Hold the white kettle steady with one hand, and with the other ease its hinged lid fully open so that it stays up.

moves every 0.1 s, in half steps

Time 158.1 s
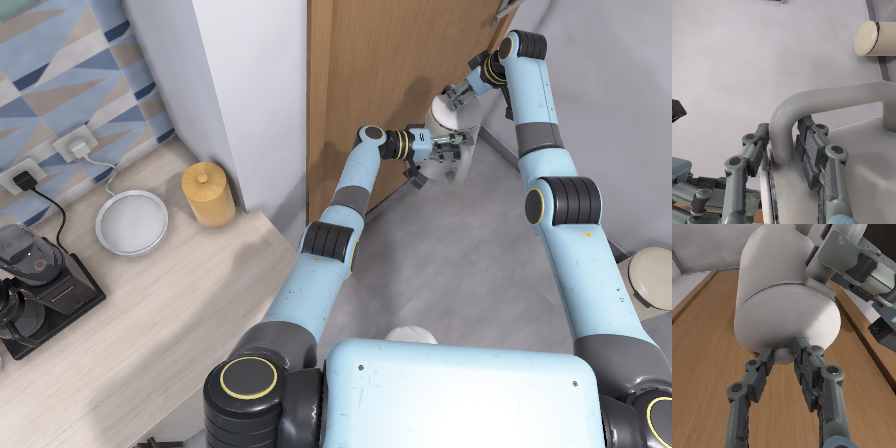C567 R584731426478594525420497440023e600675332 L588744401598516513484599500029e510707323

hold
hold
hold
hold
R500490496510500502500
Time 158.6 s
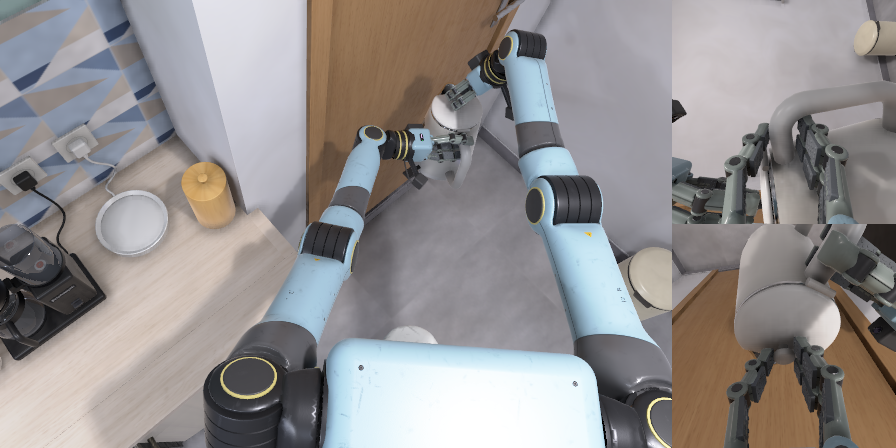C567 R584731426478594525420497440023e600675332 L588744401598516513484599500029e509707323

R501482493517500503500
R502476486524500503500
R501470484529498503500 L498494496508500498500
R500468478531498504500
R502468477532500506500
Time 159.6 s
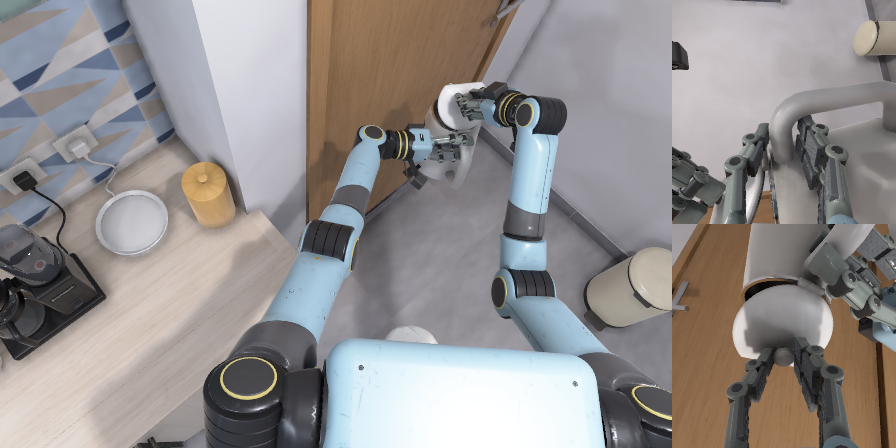C567 R585719416471566569420522445022e599721307 L588744401598516512484599502029e509706323

R505484466531500504500
R507488465531500504500
R506492463531500504500
R505494466529500503500
R503496471523500502500
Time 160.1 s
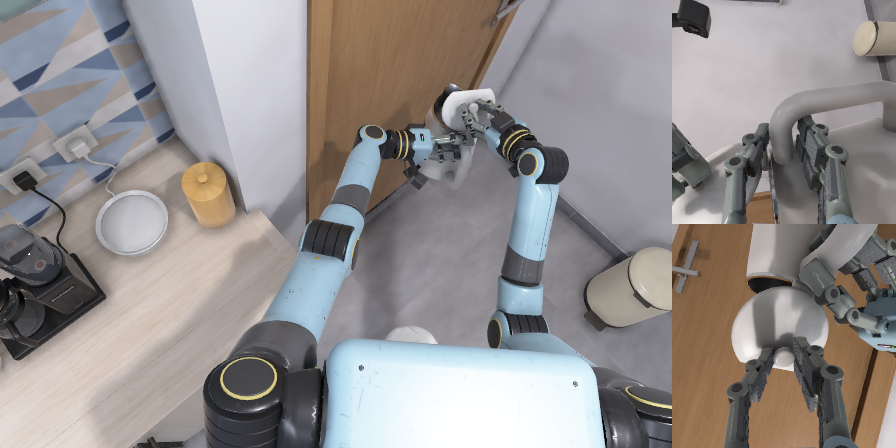C567 R586717408468542585418533453022e599734290 L589744401598516512483599502029e510706323

R502498479517500503500
R503500483514500502520
hold
R501498493
hold
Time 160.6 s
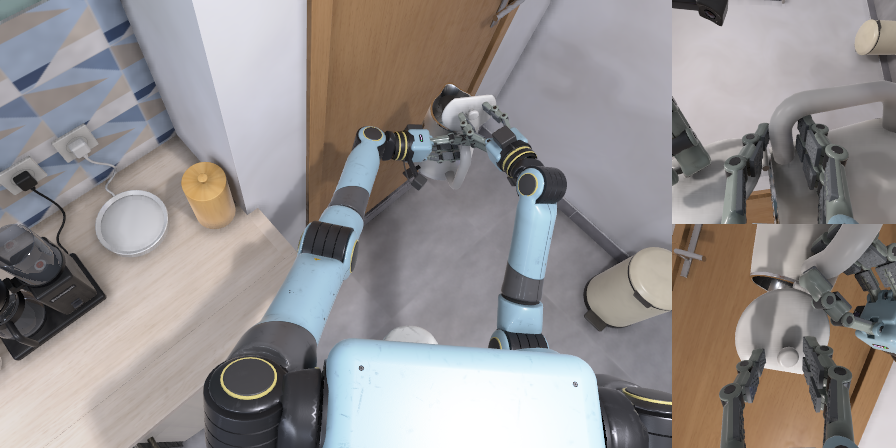C567 R587717405467532589418537456042e600737284 L588744401598515513484599501029e509706323

R500498496500500500506
R502492486
R505484475
R510478466
R511476465
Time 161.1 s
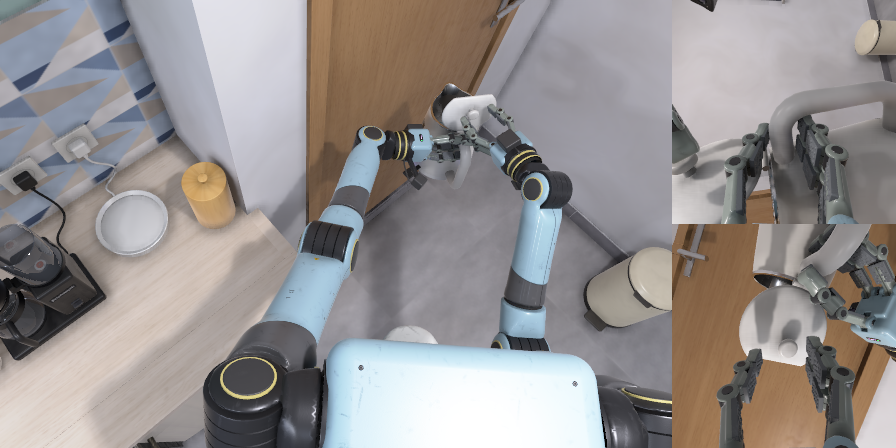C567 R589715401468533589418537456048e601738282 L588744401598515513484599501029e509706323

R506484477
R502492490
hold
hold
R532494479 L483496493
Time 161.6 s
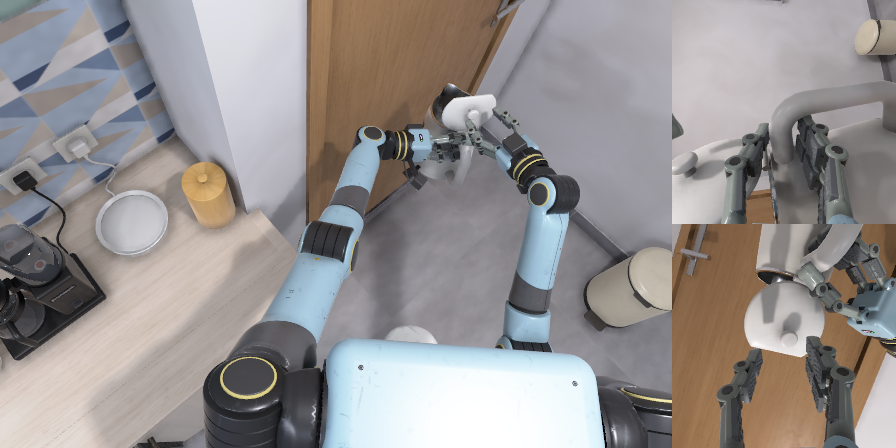C567 R590713398467533589418537456048e603738281 L588744401598515513484599501029e509706323

R567490459 L465500489
R586488449 L444506484
R588488448 L431504475507498496500
R579488453 L417506470507494496500
R567490459 L413504466507494496500
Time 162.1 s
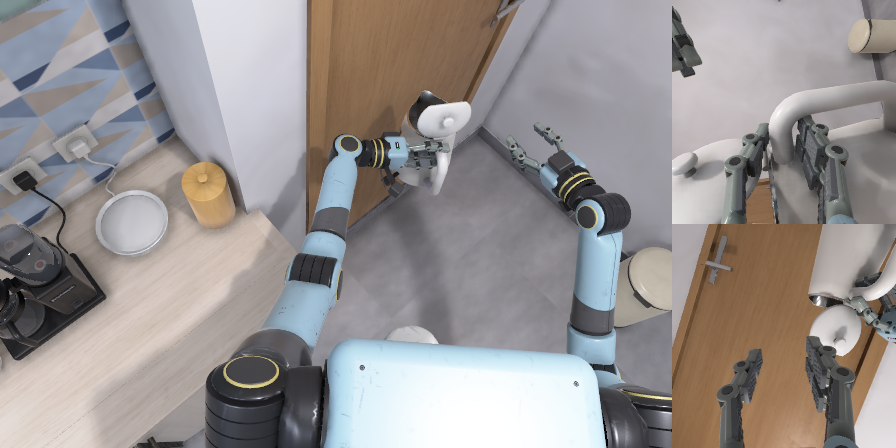C567 R611711387467533589418537456048e635736270 L573747397597517516483598500029e502722311

R553492468 L413502461509492495500
R541492475 L416502460507490496500
R521494485 L417502457506488495500
R505498493 L418500454506486495500
L420502449507482496500
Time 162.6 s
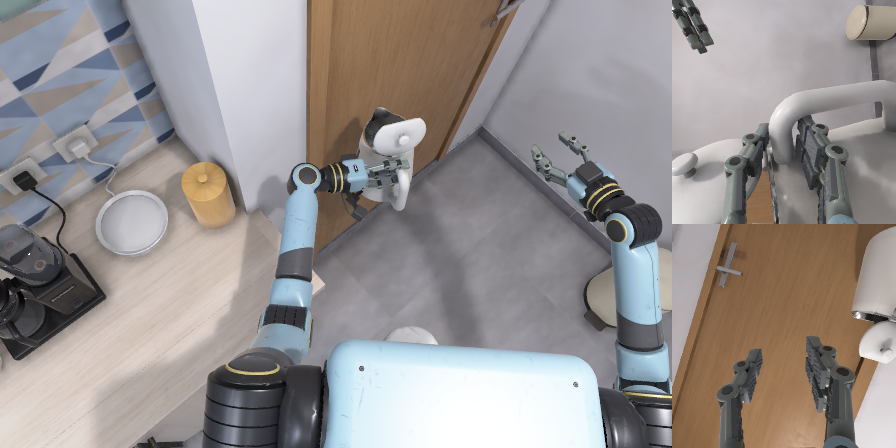C567 R620710382467533589418537456048e652729262 L550749386595516528483599498029e489737291

L423502445508478498500
L427500441509476495500
L431498439507474496500
L431496436505474497500
R501498497 L433494435508472498500
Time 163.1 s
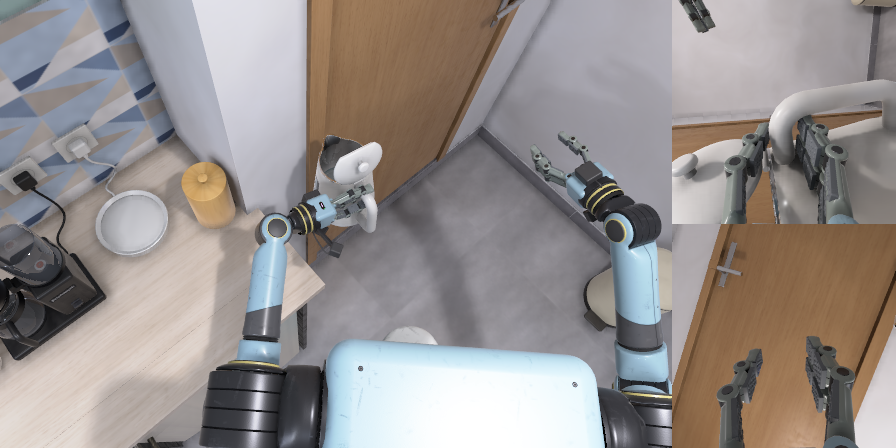C567 R620710382467532589418537456048e651730262 L530750371585517551484599494029e476744263

L433492435510470497500
L433492435507470496500
L433490435505470497500
L432490438506468499500
L430488442507468501500
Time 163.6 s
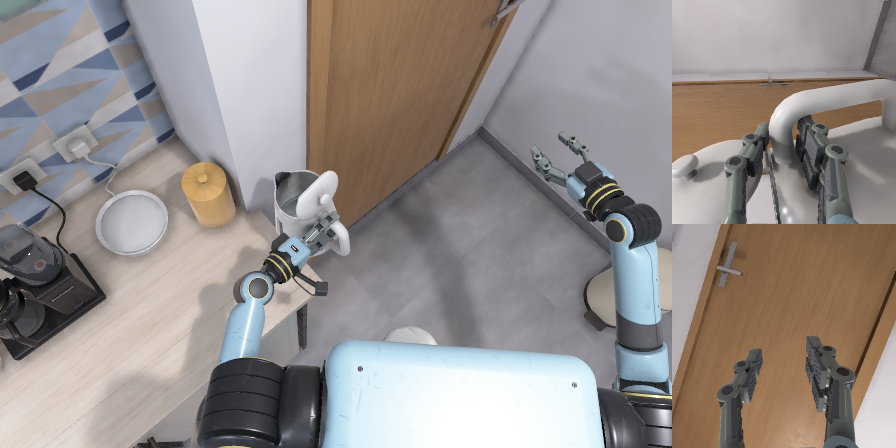C567 R620710382467532589418537456048e651730262 L511749353566515574488599491029e461739233

L427490445504468500500
L421490451505470502500
L422490457508472503500
L443490473506480504500
L469492489505488504500
